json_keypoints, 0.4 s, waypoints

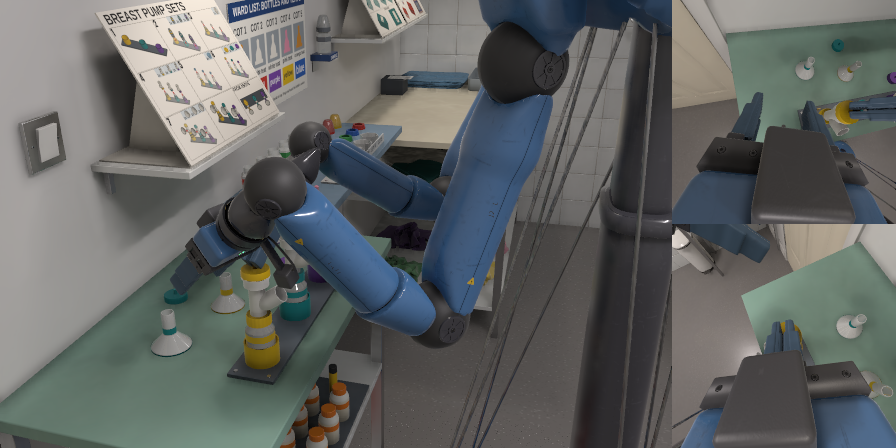R 469 239 1021, 20 73 -66, 97 -26 1, 6. L 491 375 1057, 66 -24 -71, -34 -94 0, 58. Base. Camera 44 1126 1485, 28 -88 -39, -95 -30 -2
{"right": {"points": [445.0, 151.7, 1099.9, 456.6, 242.2, 1020.9, 481.7, 235.4, 1021.1]}, "left": {"points": [412.0, 403.9, 1142.5, 478.1, 338.7, 1057.1, 504.7, 411.6, 1057.3]}, "base": [0.0, 0.0, 0.000]}

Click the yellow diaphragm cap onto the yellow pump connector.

{"right": {"points": [446.1, 153.9, 1086.1, 459.7, 242.4, 1005.5, 479.0, 237.2, 1005.6]}, "left": {"points": [413.4, 404.7, 1141.8, 479.4, 339.4, 1056.3, 506.0, 412.3, 1056.5]}, "base": [-0.1, 0.1, 0.000]}
